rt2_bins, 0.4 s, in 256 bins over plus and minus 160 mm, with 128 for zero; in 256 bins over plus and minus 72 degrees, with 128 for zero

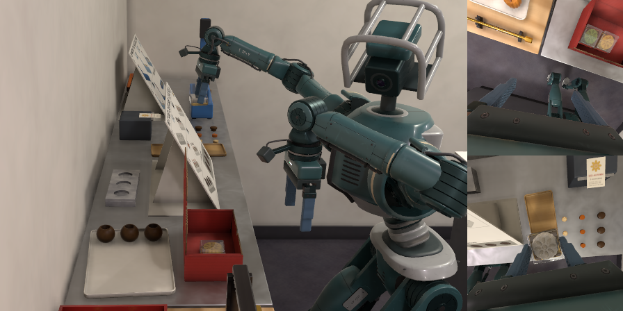R 413 -627 1069, 21 -1 -98, 3 -100 2, 56. L 330 299 1076, 1 0 -100, 0 -100 0, 110. Base. Camera 697 1471 1633, -18 -92 -34, -98 18 5

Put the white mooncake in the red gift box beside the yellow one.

0 106 170 182 129 131 148 148 128 128 128 128 128 128 0 128 128 128
